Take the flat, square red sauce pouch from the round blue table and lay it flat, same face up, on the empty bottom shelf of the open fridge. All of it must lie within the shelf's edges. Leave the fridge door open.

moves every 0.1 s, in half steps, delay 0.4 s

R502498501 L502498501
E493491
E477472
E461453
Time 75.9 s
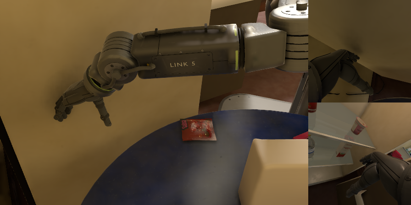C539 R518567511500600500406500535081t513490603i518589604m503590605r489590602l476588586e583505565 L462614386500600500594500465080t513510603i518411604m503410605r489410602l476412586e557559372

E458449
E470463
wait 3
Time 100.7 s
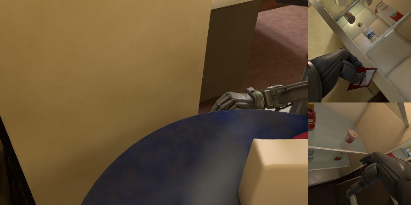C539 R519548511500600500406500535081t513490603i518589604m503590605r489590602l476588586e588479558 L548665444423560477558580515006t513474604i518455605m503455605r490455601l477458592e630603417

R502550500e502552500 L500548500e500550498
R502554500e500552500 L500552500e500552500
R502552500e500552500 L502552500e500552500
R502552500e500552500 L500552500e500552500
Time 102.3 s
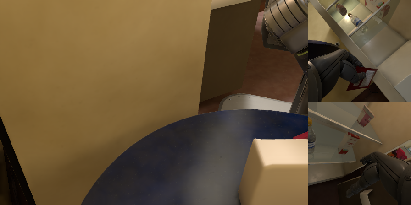C539 R519581511500600500406500535081t513490603i518589604m503590605r489590602l476588586e589514558 L548698444423560477558580515006t512474604i518455606m503455605r490455601l477458592e630637417

L492506541504506501500
L487510552503508503500
L477512567505510503500
L463514573507512504500t500491497m501506496
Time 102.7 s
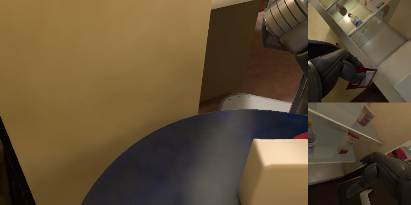C539 R519581511500600500406500535081t513490603i518589604m503590605r489590602l476588586e589514558 L548698445423560478558580516006t512474604i518455605m503455605r490455601l477458592e630638417

L447516573507510506500
L434516568505508505500
L416516556502504507500
L403516542503500505500
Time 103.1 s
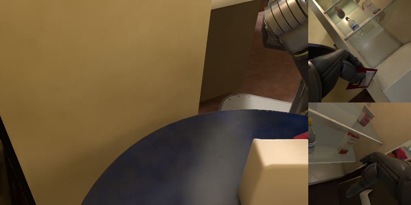C539 R519581511500600500406500535081t513490603i518589604m503590605r489590602l476588586e588514558 L545700455421559483557581515006t512474604i518455605m503455605r490455601l477458592e628642421

L389514522501496506500e421544538
L381512508499492506500
L378510493497490505500
L379508483497488505500
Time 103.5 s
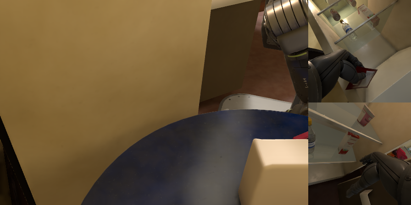C539 R519581511500600500406500535081t513490603i518589604m503590605r489590602l476588586e589514558 L533703466418557488555582515006t512474603i518455605m504455604r490455601l477458592e620649429

R502500500 L381508473495486505500
L382508467495486505500
L384508459493484502500
L387508456493484502500
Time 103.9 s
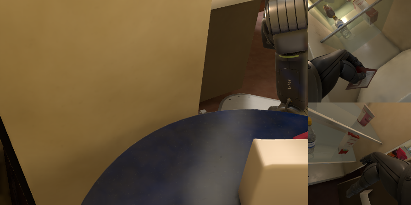C539 R519581511500600500406500535081t513490603i518589604m503590605r489590602l476588586e589514558 L511705467417553483551584517006t512474603i518455605m504455604r490455601l477458592e605656436

L399508457495484503500t501490498m500506498
L415510461495486503500
L436512468496488501500
L456514477
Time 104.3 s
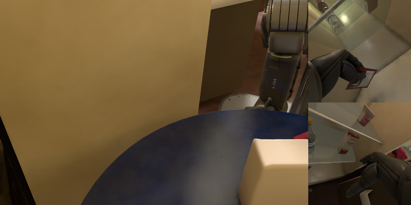C539 R519581512500600500406500535081t513490603i518589604m503590605r489590602l476588586e589514558 L490707461417550474547587518006t512474603i518455605m504455604r490455601l477458592e589660441

L480522489499496498500
L499528498501498494500
L513532507506498485500
L522534510513498474500
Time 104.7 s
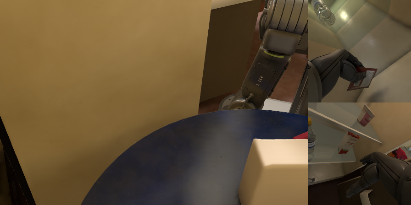C539 R519581511500600500406500535081t513490603i518589604m503590605r489590602l476588586e589514558 L476709454419548466544588519006t513474604i518455605m503456605r490455601l477458592e572659446

L524534512514500466500
L522534510514500466500
L513524505510502478500
Lt501487496i500501499m500505497
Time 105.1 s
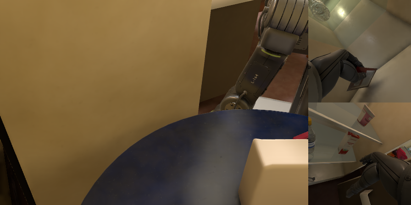C539 R519581511500600500406500535081t513490603i518589604m503590605r489590602l476588586e589514558 L475714454422552466548585521006t513474604i518455605m503456605r490455601l477458592e566658449

L502504500503500497500
hold
hold
L500502500503500495500t502491498m501506498e502500492
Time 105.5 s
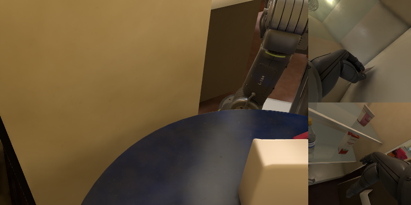C539 R519581512500600500406500535081t513490603i518589604m503590605r489590602l476588586e589514558 L479720455432567470561574527008t511476605i518457605m503453605r490454601l477458592e573659448

L500502498504500491500t501497499i500501500m500502499
L500500500506500491500t500501500i500499500m500499500r500499500l500499500
L504500501504500491500
L507498506504500493500t499500500i500499500m500499500r500499500l500498500
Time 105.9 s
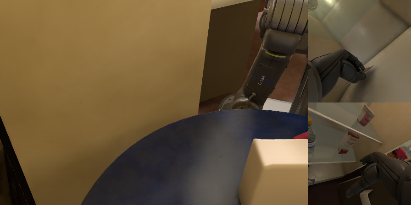C539 R519581512500600500406500535081t513490603i518589604m503590605r489590602l476588586e589514558 L479720455432567470562574527009t511475604i518456605m503452605r490454601l477458592e574659448

L510496509503500495500t500499500l500499500
L513494514503500497500t500502500i500496500m500497500r500496500l500496500
L517494514t500501500i500495500m500495500r500494500l500495500e515502499
L520494517500498498500t501506499i500488500m500489499r500490500l500486500e515502498
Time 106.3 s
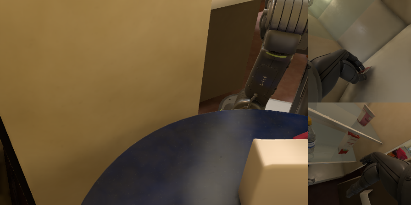C539 R519581512500600500406500535081t513490603i518589604m503590605r489590602l476588586e589514558 L479720455436572472566570529013t511478605i518454605m503451605r490453602l477458592e575659447

L524492520t501501499i500494500m500497500r500496500l500493500e516502496
L529492524t501506499i500491500m500494500r500493500l499488500e518500494
L535492527t501503499i500496500m501498500r500497500l500492500e518500492
L543490527t501507500i500491500m501492500r500491500l500490500
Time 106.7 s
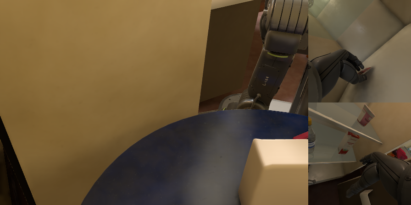C539 R519581512500600500406500535081t513490603i518589604m503590605r489590602l476588586e589514558 L482720458438573473567568530019t511480605i518451605m503447605r490448602l477453592e578660448

L553488527500502500500t500502500i500496500m500497500r500496500
L569482531501502502500t500506501i500492500m500492500r500492500l501492500e551498486
L580478536501504502500t500502500i500497500m500497500r500497500l500495500e556496481
L582478537t500507500i500492500m500492500r500492500l500491500e556494483
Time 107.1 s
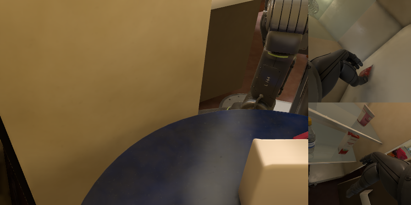C539 R519581512500600500406500535081t513490603i518589604m503590605r489590602l476588586e589514558 L487719462438574472567567530031t512485604i518441605m503441605r490441602l476440592e581660447

L575480531501502502500t500502500i500497500m500498500r500497500l500497500e549494485
L560484525501502502500t500507500i500493500m500493500r500492500l500494499e538494489
L545488517t500506500i500493500m500493500r500493500l500495499
L526492511500502502500t500504500
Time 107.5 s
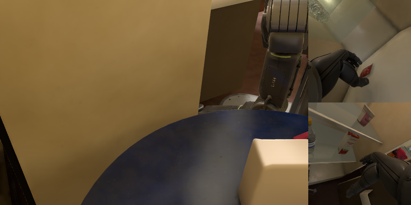C539 R519581512500600500406500535081t513490603i518589604m503590605r489590602l476588586e589514558 L499716468438574474567568530043t513490604i518434605m503434605r490434602l477432592e590660445

hold
L504498501l500499500
hold
hold
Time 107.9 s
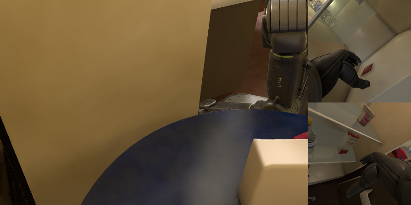C539 R519581512500600500406500535081t513490603i518589604m503590605r489590602l476588586e589514558 L509713472437573475567568529058t512497604i518426605m503426605r490426602l477424591e597659443

hold
hold
L500500500
hold
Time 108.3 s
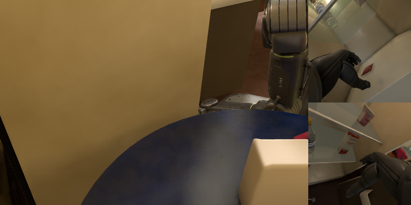C539 R519581512500600500406500535081t513490603i518589604m503590605r489590602l476588586e588514558 L510713472436573475567568529060t512497604i518424605m503424605r490424602l477423591e598658443

hold
L500500498
hold
hold
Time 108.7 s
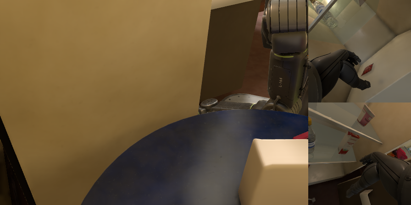C539 R519581512500600500406500535081t513490603i518589604m503590605r489590602l476588586e589514558 L510713472436573475567568529060t512497604i518424605m503424605r490424602l477423591e598658443

done
